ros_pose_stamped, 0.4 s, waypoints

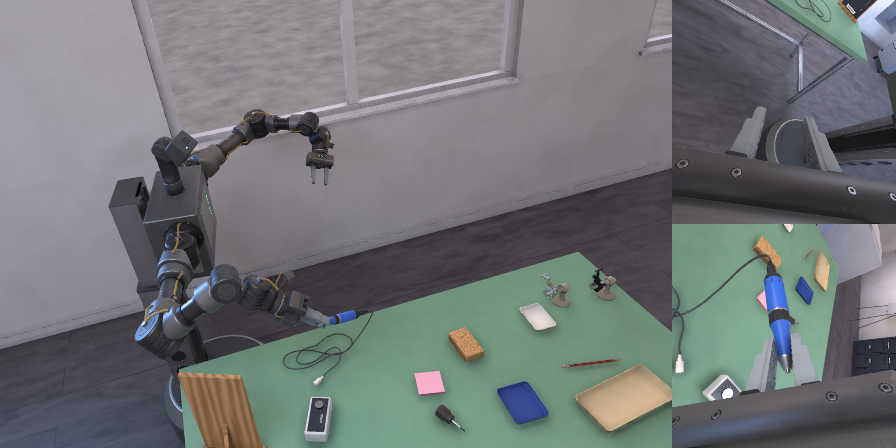R 476 -660 283, 81 -16 -57, 47 -41 78, 17. L 576 232 196, -17 -80 -58, -94 -5 34, 42. Base. Camera 443 -1685 1319, 8 81 -57, 98 -16 -9
right_pose: {position: {x: 0.4762, y: -0.6603, z: 0.2828}, orientation: {x: 0.764, y: 0.447, z: 0.350, w: 0.307}}
right_gripper: {position: 0.0174}
left_pose: {position: {x: 0.5763, y: 0.2319, z: 0.1955}, orientation: {x: 0.693, y: -0.556, z: 0.205, w: 0.410}}
left_gripper: {position: 0.0417}
base: {forward: 0.0000, left: 0.0000, turn_left: 0.000}

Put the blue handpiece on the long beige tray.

right_pose: {position: {x: 0.4773, y: -0.6595, z: 0.2836}, orientation: {x: 0.763, y: 0.446, z: 0.352, w: 0.308}}
right_gripper: {position: 0.0000}
left_pose: {position: {x: 0.5778, y: 0.2332, z: 0.1955}, orientation: {x: 0.693, y: -0.556, z: 0.205, w: 0.411}}
base: {forward: 0.1105, left: -0.0021, turn_left: -0.036}
